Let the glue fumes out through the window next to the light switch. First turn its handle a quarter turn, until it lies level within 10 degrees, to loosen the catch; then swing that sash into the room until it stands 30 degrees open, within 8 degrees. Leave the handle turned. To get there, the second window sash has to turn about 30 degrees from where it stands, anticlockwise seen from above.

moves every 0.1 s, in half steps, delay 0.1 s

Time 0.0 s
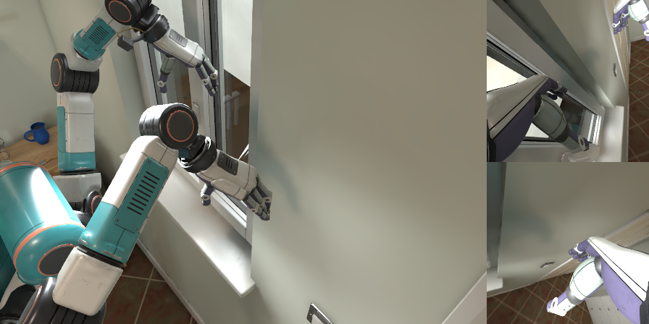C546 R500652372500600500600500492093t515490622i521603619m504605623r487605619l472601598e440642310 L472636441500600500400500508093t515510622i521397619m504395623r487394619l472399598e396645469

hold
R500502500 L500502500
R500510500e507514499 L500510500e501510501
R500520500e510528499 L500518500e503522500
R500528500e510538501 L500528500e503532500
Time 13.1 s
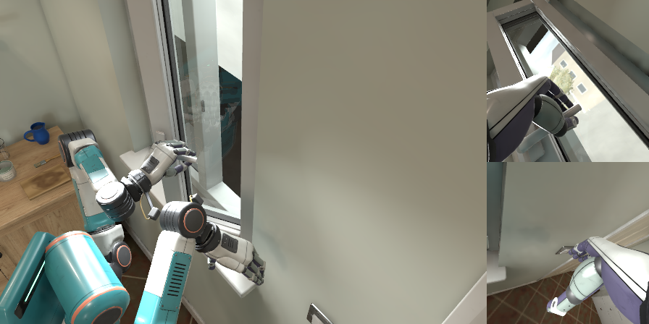C546 R500712373500600500600500492093t515490622i521603619m504605623r487605619l472601598e453707307 L469687439559547565469588465013t514472623i519441621m503448621r488445620l472443607e384705464

Lt501510499i501482502m501483502r500485500l501484500
Lt500510500i501484501m501486502r500485500l501488500
Lt500510501i501486500m501485501r500487500l501489499
Lt500509501i501488499m500485501r500488500l501488497
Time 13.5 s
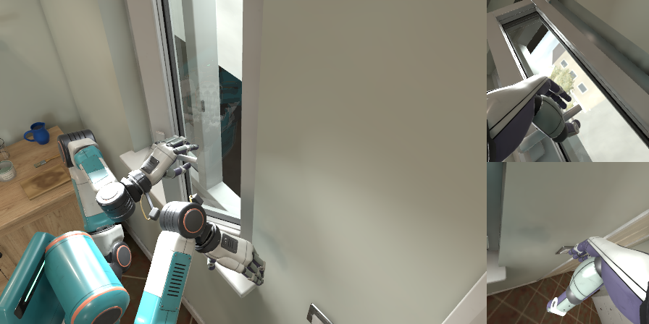C546 R500712372500600500600500492093t515490622i521603619m504605623r487605619l472601598e453707307 L469687439559547566469588465042t515481621i520420624m504429623r488426620l472425608e384704463

Lt500508501i501490499m500487500r500490499l500489497
Li500495499l500493498
Lt500503500
L496498496i500501501r500499500
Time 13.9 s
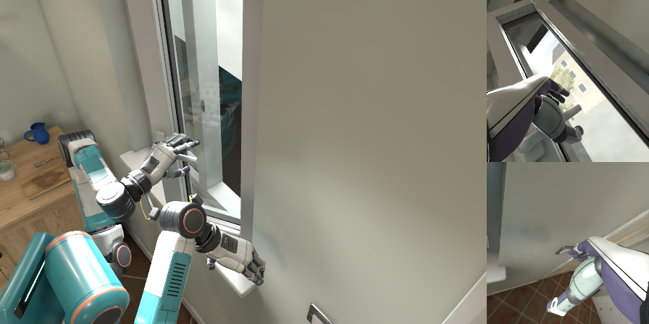C546 R500712372500600500600500492093t515490622i521603619m504605623r487605619l472601598e453707307 L469687439559547566469588465066t515491622i521407622m504413623r487413619l472412605e384704463

L490494490i500502501
L482486482i500503501
L473476470
L465470462i500503501e489488475
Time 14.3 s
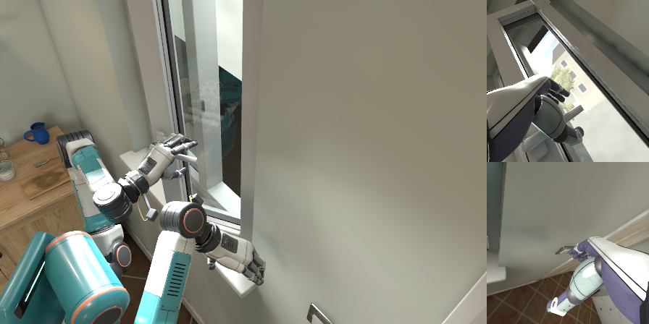C546 R500712372500600500600500492093t515490622i521603619m504605623r487605619l472601598e453707307 L467686437559547566469588465067t515493622i521409622m504412623r487412619l472412605e383704462

L459468456e504488479
L463470458e521486487
L470474465e530486493
L480484477e523492497
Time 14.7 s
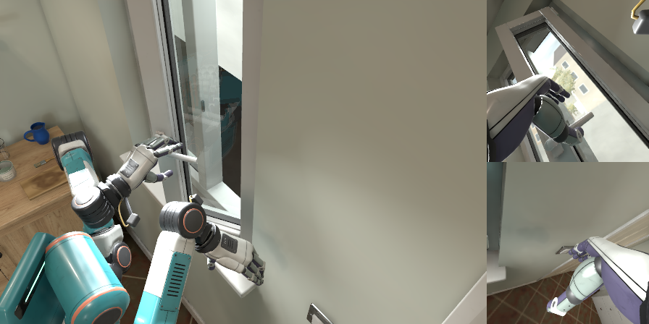C546 R500712372500600500600500492093t515490622i521603619m504605623r487605619l472601598e452707308 L459679428559547566469588465066t515493622i521412623m504412623r487412619l472412605e384701457

L489494492e510498499
L497498500
hold
hold
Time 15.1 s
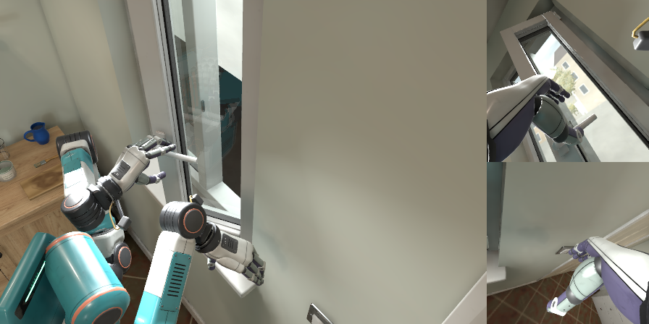C546 R500712372500600500600500492093t515490622i521603619m504605623r487605619l472601598e452707308 L456677425559547566469588465066t515493622i521412623m504412623r487412619l472412605e387700456

hold
hold
hold
hold
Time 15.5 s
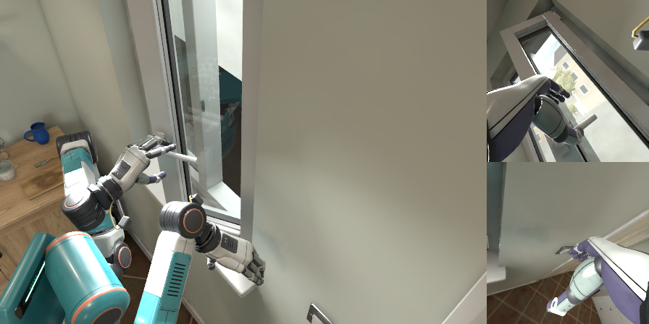C546 R500712372500600500600500492093t515490622i521603619m504605623r487605619l472601598e452707308 L456677425559547566469588465066t515493622i521412623m504412623r487412619l472412605e387700456

hold
hold
hold
hold
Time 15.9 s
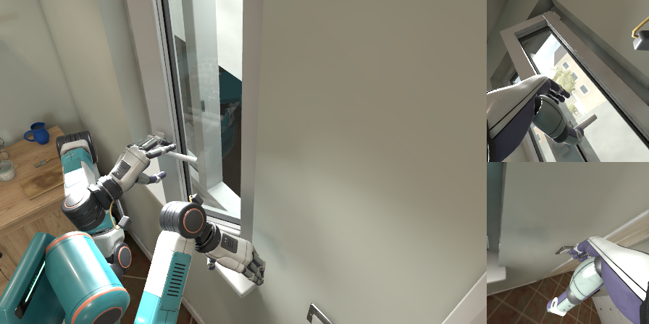C546 R500712372500600500600500492093t515490622i521603619m504605623r487605619l472601598e452707308 L456677425559547566469588465066t515493622i521412623m504412623r487412619l472412605e387700457

done
